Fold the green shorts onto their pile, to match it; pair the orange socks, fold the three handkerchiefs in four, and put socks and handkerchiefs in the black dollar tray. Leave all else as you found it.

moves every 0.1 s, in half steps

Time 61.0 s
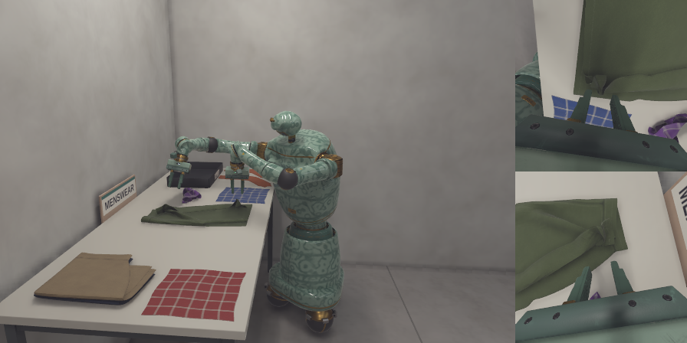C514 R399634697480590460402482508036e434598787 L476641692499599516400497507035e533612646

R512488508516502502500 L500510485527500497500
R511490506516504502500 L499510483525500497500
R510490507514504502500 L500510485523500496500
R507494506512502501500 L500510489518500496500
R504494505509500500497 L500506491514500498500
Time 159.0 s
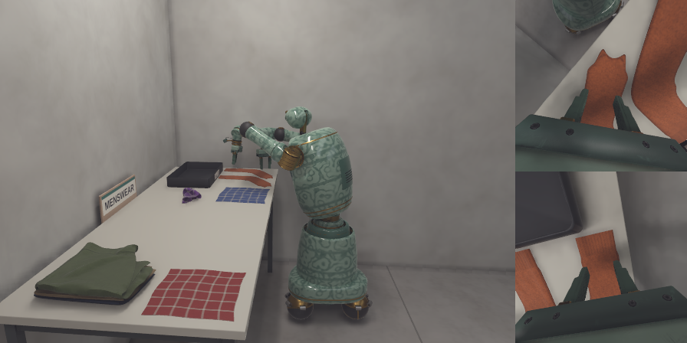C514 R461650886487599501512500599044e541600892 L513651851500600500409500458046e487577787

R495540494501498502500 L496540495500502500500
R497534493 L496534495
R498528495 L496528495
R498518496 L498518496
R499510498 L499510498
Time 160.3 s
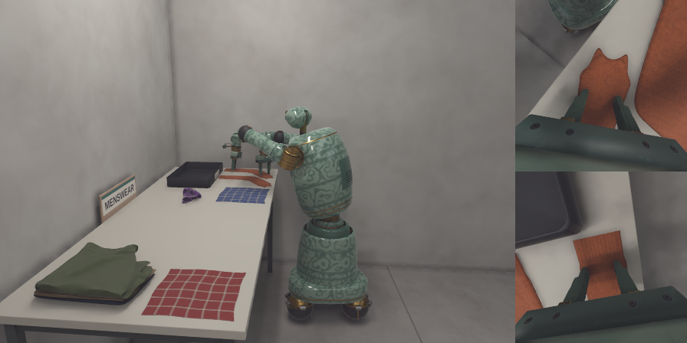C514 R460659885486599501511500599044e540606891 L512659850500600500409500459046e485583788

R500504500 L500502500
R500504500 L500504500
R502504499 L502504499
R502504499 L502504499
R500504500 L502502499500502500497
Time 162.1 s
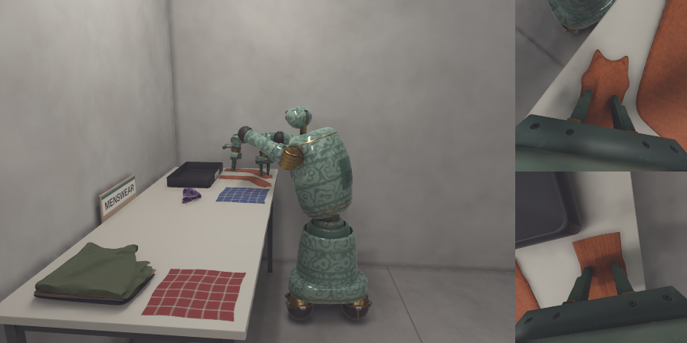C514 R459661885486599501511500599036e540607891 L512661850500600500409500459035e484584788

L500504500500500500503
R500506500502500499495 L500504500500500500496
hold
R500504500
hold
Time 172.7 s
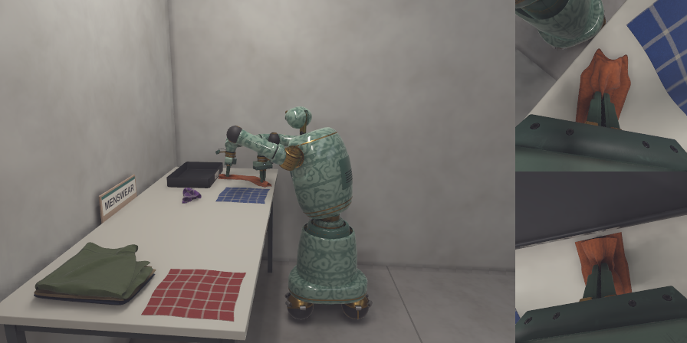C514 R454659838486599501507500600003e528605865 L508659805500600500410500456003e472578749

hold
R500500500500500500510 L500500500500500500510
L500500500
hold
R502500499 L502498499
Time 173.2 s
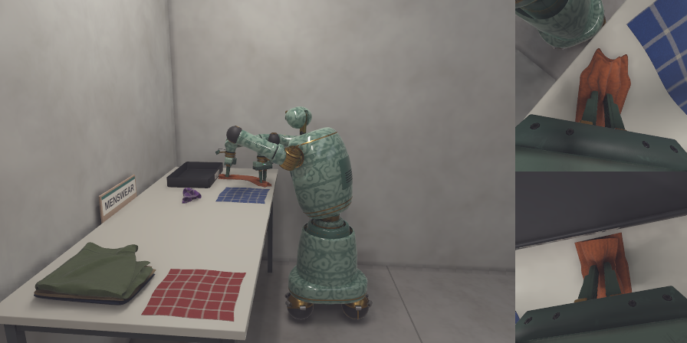C514 R453659838486599501507500600013e528605865 L508660805500600500410500456013e471578749

R502500499500500500508 L502496499500500500508
R500502500
hold
L500500500
R502500499 L500502500
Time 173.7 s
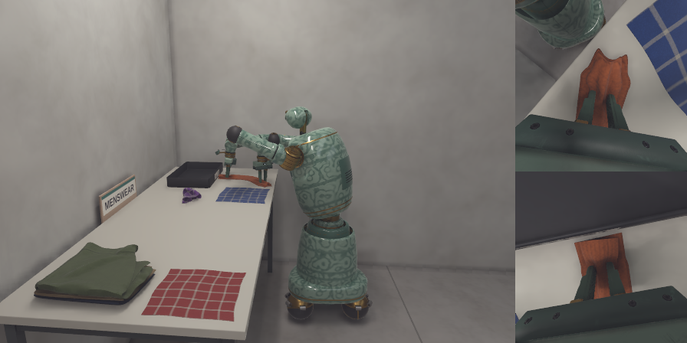C514 R453660838487599501507500600021e528605865 L508659805500600500410500456021e472578749

hold
hold
R500500500 L502500499
hold
L502502499
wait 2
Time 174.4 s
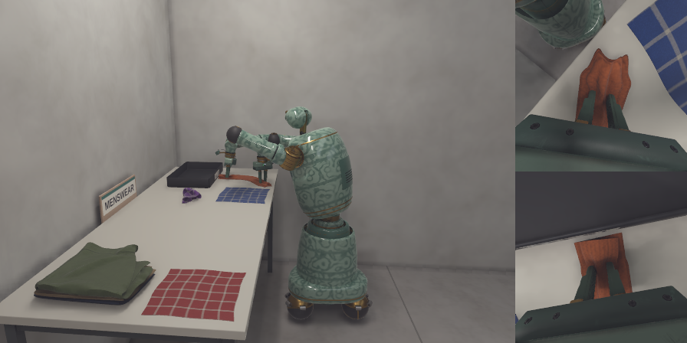C514 R453660838486599501507500600021e528605865 L508660805500600500410500456021e471578750

R500502500 L500500500
L500502500
R502500499
hold
L502500499
R500500500
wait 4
L500502500
hold
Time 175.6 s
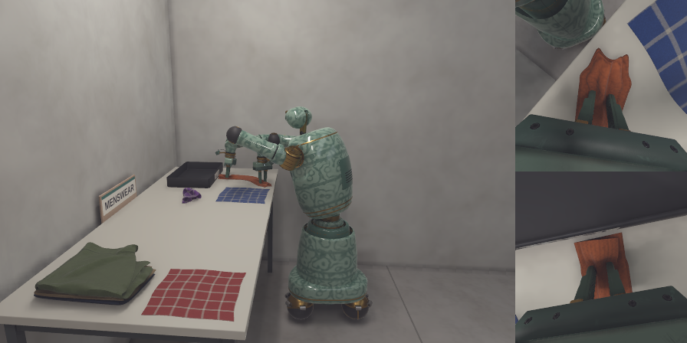C514 R453660838486599501507500600021e528606865 L508661805500600500410500456021e471578750

L502500499
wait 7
R500502500
hold
R502500499
hold
R500500500
hold
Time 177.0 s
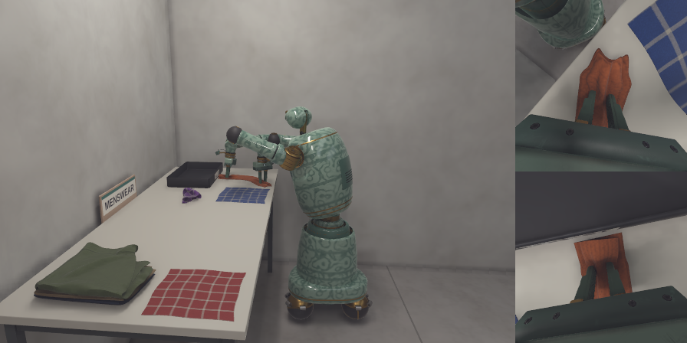C514 R453660838486599501507500600021e528606865 L508660805500600500410500456021e471578750

L500502500
hold
L500500500
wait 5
R500502500
hold
R500500500
hold
R500500500500500500508 L502500499500500500507
hold
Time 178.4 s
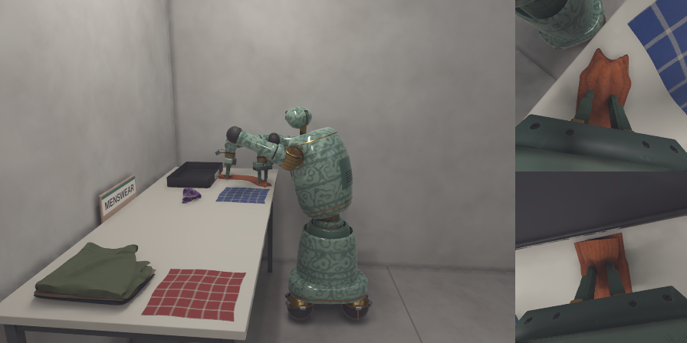C514 R453660838487599501507500600029e528606865 L508660805500600500410500456028e471578750

hold
R502500499
hold
hold
hold
hold
hold
hold
hold
hold
hold
hold
hold
hold
hold
hold
L500502500
hold
L502500499
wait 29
R500500500501500502507 L500500500500500500508
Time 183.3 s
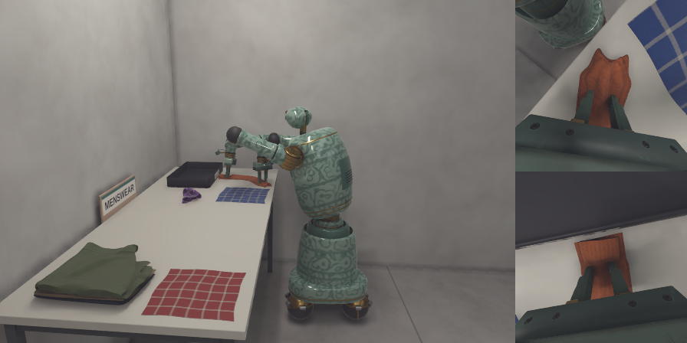C514 R453660838487599501507500600029e528606865 L508660805500600500410500456028e471578750

hold
R500500500500500500500
R502496499
R502492499500500500508 L502502499500500500508
R502496499
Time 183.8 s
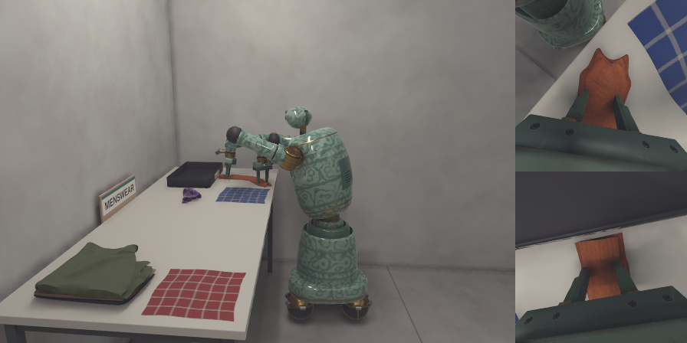C514 R453659838486599501507500600044e528605865 L508661805500600500410500456044e471578750

R502500499500500500508 L502500499500500500508
R500502500
R500502500
hold
hold
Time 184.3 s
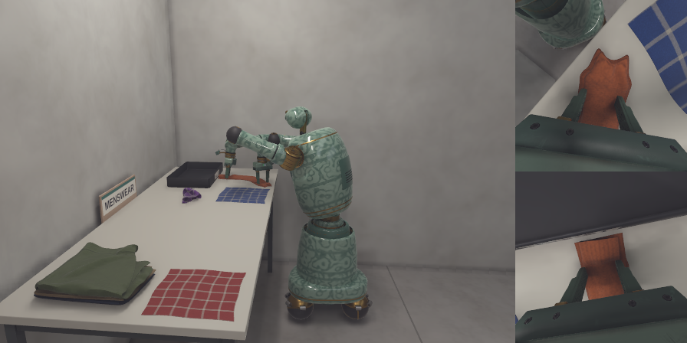C514 R453660838486599501507500600052e528605865 L508661805500600500410500456051e471578750

R500500500
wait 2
R502490499 L500492500
R502478499 L500480500
R500460500 L500462500
R500446500500500500497 L502448499500500500497
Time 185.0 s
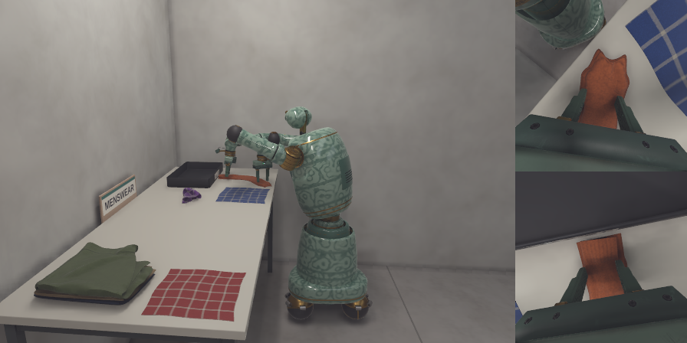C514 R453656838486599501507500600052e528603865 L508657805500600500410500456052e472576748

R502442499500496500500 L502444499500504500500
R504448498501490497500 L499448498500508500500
R504454500500484496500 L496454495500514500500
R504458500502478495500 L491458489500518500500
R509462500501474493500 L485460482498520501500
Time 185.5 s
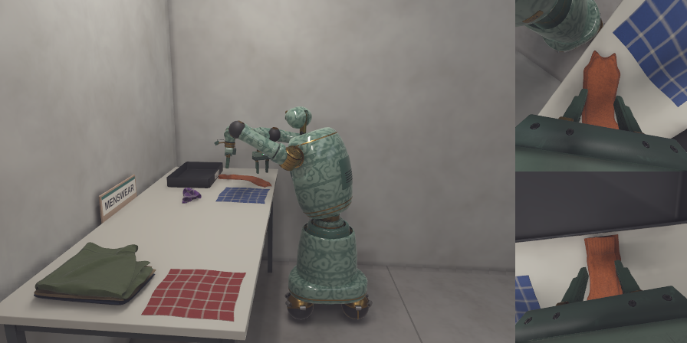C514 R454643838489599500496499600049e529595861 L507643804500600500406501465049e475570742

R511464500501474493495 L480462476498522501496
R514466498501474493500 L475466469500522500500
R517470499501474493500 L470470463500522500500
R517474499501474493500 L466474458500522500500
R518480501501476493496 L461478456500522500496
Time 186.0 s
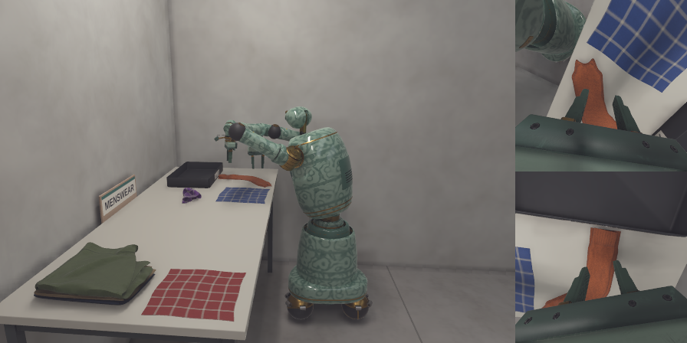C514 R457635837495600499472500596044e529590858 L499635796500600500401500484045e476572728

R520484500502476495500 L459486453498520501500
R520490500502478495500 L462490454498518501500
R515494500502484495500 L472494467498512501500
R510498498500492496500 L482498480500508500500
R505498498499496498500 L493500490
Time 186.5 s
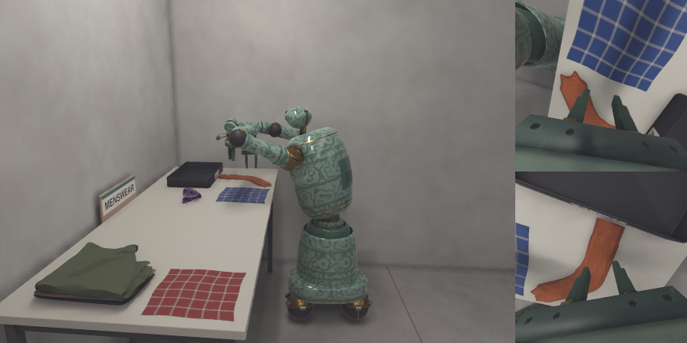C514 R461633837500600500457500590040e530588859 L491632786500600500400500498041e477577715

L498500496
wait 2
R500500500
L502498499
B499502504
B495509516
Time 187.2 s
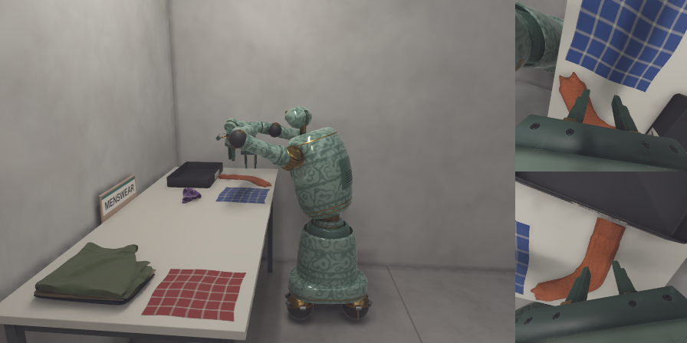C514 R461633837500600499456501590040e530588859 L490633785500600500400500498041e477578714

B489518532
B484527548
B480534560
B477538567
B476538569
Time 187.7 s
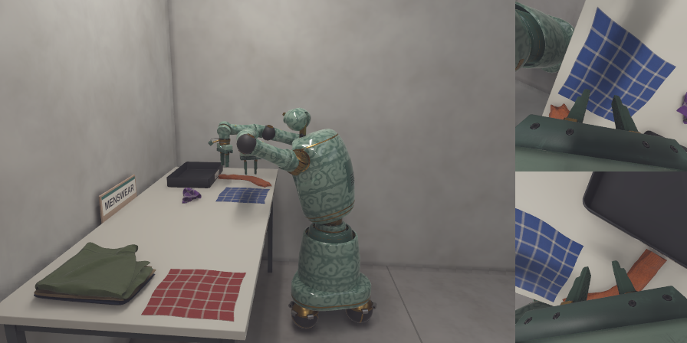C514 R453633793500600499440501580040e517588827 L491633747500600500402500480041e491578675

B477536566
B480532558
B485525546
B491517530
L500498504498500501500 B496508513
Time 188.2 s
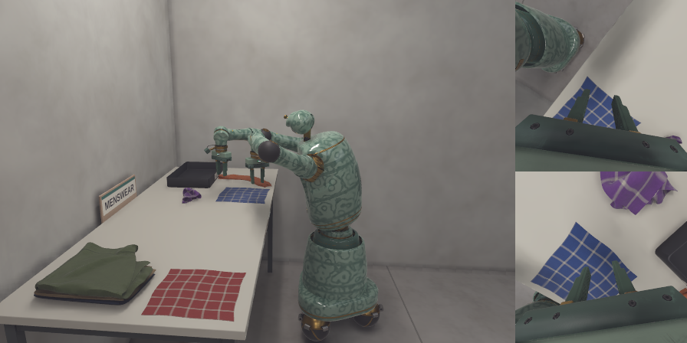C514 R454632745500600500426500567040e510588791 L500633707500600501407500462041e513578637

hold
hold
R503498501
L502500499
hold
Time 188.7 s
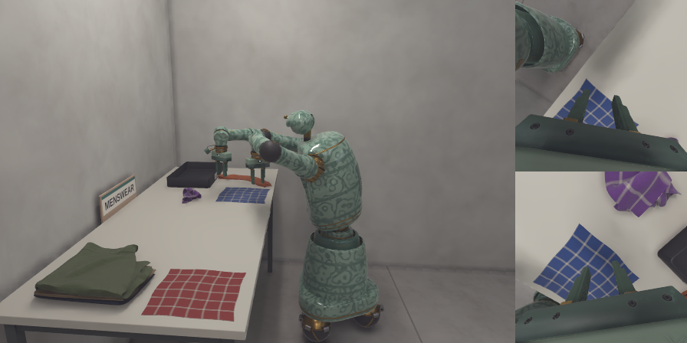C514 R454633745500600500426500567040e510588791 L500633707500600500408500462041e514577637

hold
hold
hold
R507500506500496500500 L497500503500502500500
R515502513500492500500 L493502508500506500500
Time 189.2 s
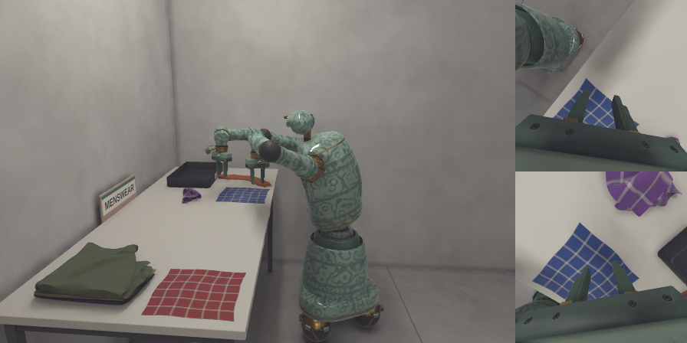C514 R455633745500600500425500566040e509588792 L499633707500600500407500463041e513578637

R527504525500488500500 L485506516500514500500
R539508533500482500500 L477508521500518500500
R546508538500476500500 L471508524500520500500
R549510541499476498503 L469508525500522500500
R550510543499476498500 L470510527501524502500
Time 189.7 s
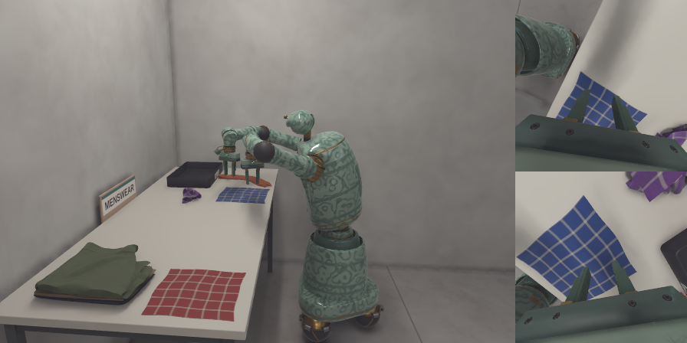C514 R465635755500600500414500551043e509586811 L492635713500600499402500480041e507579642

R550510543499474498500 L470510527501524502503
R550510543501474497500 L470510527502524499500
R550510543501476497500 L469508525502522499500
R549510541502476499500 L469510525501522502500
R549508541500476500500 L470510527501522502500
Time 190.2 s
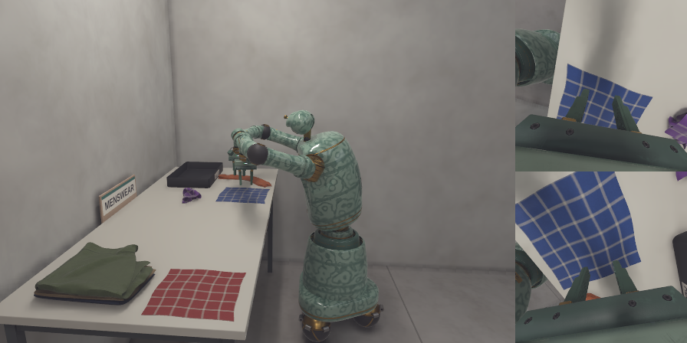C514 R478638766499600500405499530043e512587829 L484638720500600500400500501044e501583649

R548508542499476498503 L469508525501522502500
R543508537501478497500 L473508523500520500500
R532506527502482499500 L481506517500514500500
R521504517502490499500 L489502509501510502500
R512500508 L495500504
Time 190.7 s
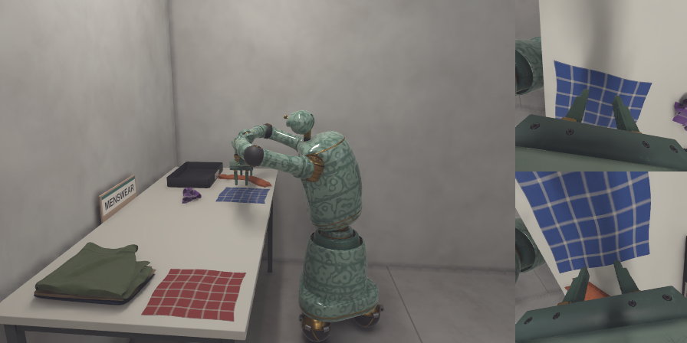C514 R486640774500600500401500515046e516587840 L479640725500600500401500515044e497586655

R503500503499498498500
hold
R502500499500500500500
R502498499
L502500499
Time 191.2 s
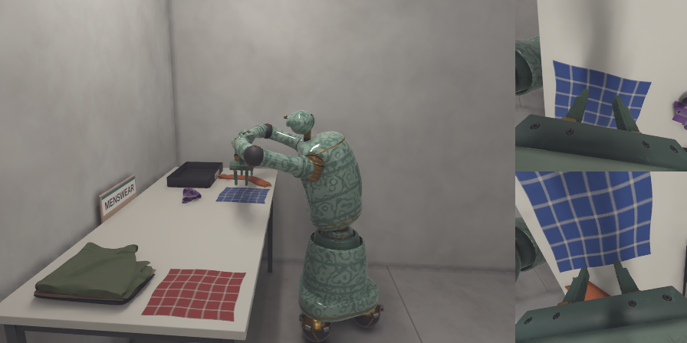C514 R486640774500600500401500515046e517587840 L478640725500600500401500515044e497586655

R501504502 L502504499
R503510501 L500510500
R503522503 L501522502
R504532505 L499532503
R503538507 L499540503
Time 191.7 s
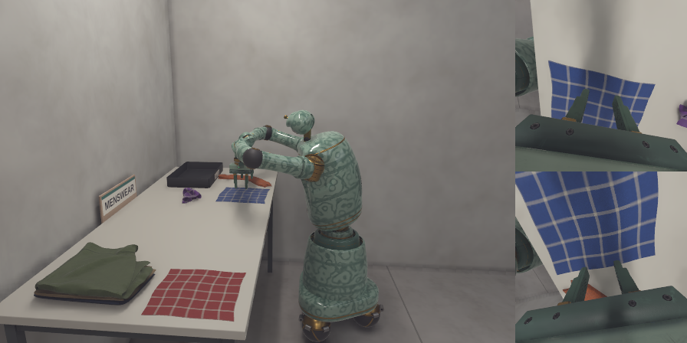C514 R487645775500600500401500515046e516590841 L478646725500600500401500515044e496589655

R503540507 L499542503
R505544506 L499544503
R505544506 L499544503500500500500
R505540506 L499540503
R504534505 L499534503
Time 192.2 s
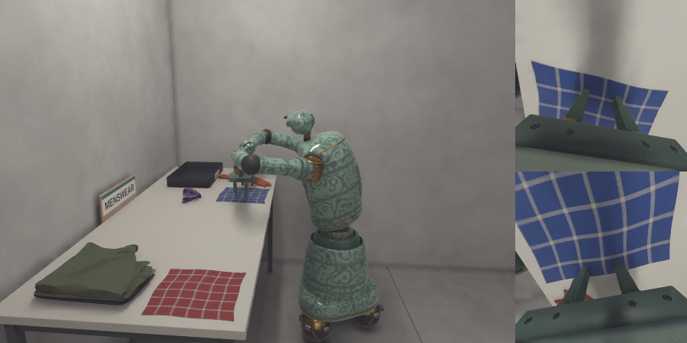C514 R487657777500600500401500515046e516596844 L477657726500600500401500515044e494596656

R503526503 L501526502
R503516503 L500516500
L500506500
hold
R500498500
hold
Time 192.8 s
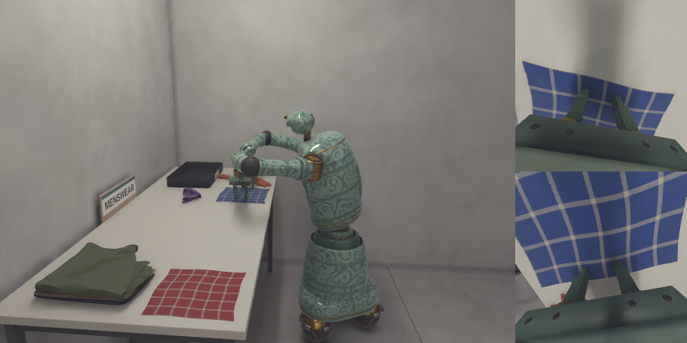C514 R488660777500600500401500515046e516599844 L477660726500600500401500515044e493599656

hold
R502502499 L502500499
R502504499 L502502499
R502504499 L502504499
R500502500 L502504499
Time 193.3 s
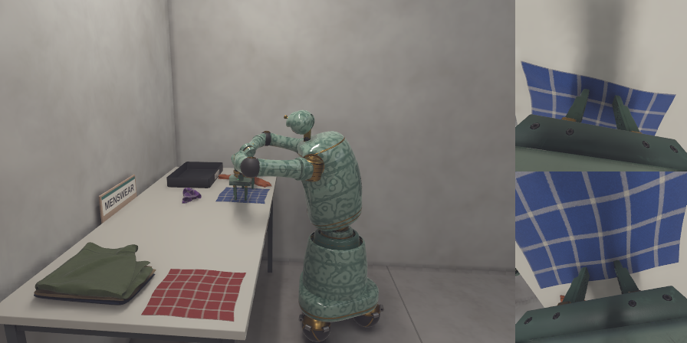C514 R488661777500600500401500515046e516599844 L477661726500600500401500515044e493599656

R500504500 L500504500
R502504499 L500504500
R502504499 L501504502
R503504501501500502497 L503504501
R501504502
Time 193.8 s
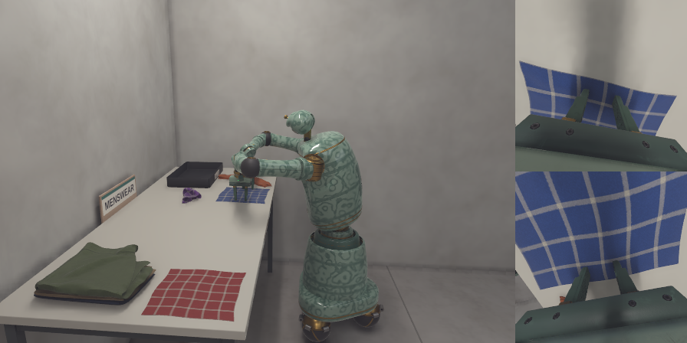C514 R488661777499600500401499515043e515599844 L477662726499600500401499515044e493600656

L502504499
hold
R500504500500500500500
hold
R500504500500500500503
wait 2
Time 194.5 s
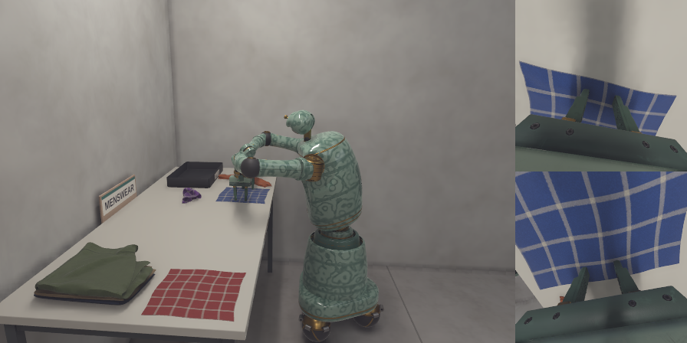C514 R488661777500600500401500515046e515599844 L477662726499600500401499515044e493600656

R500504500500500500490 L502504499501500497493
R500504500500500500490
L500504500499500498490
R500504500501500502503
L502504499500500500510
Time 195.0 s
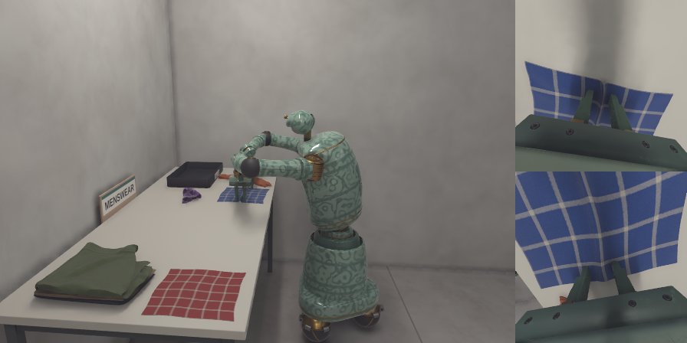C514 R488661777500600501401500515039e515599844 L477662726500600500401500515029e493600656

hold
hold
R500502500
hold
R502504499498500501500
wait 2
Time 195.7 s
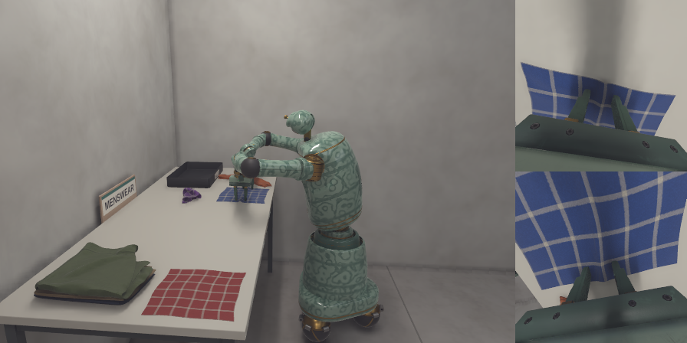C514 R488661777500600500401500515039e515600844 L477662726499600500401499515039e493600656

R500504500
hold
hold
hold
hold
L500504500
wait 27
L500506500
hold
L500504500
hold
hold
R500504500500500500490 L500504500499500498490
R500502500500500500490 L500504500499500498490
R500504500
